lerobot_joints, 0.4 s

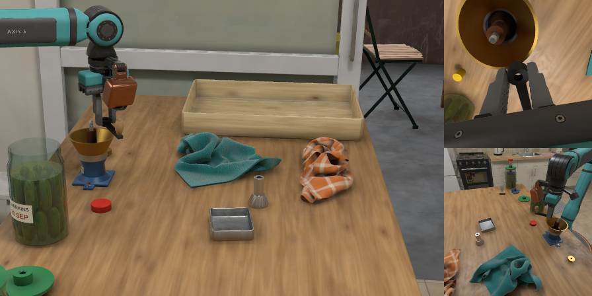R joints -39 -23 117 0 86 81, 335 227 171, 0 0 -100, 66 75 0, 24. Camera 1017 -1317 767, -23 90 -37, 97 25 1
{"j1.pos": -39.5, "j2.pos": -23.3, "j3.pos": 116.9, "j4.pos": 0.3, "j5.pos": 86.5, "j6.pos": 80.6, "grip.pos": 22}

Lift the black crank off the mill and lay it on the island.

{"j1.pos": -28.7, "j2.pos": -16.8, "j3.pos": 122.1, "j4.pos": 0.0, "j5.pos": 74.8, "j6.pos": 83.4, "grip.pos": 0}
